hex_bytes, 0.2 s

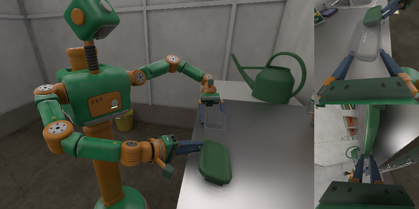R 121 361 435, 89 25 39, -29 95 6, 15. L 231 379 619, -6 54 -84, -100 2 9, 80. Camera 1307, -1 43 91, 100 3 0

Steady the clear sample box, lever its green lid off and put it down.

803801805800800800FFF800800800800800800000
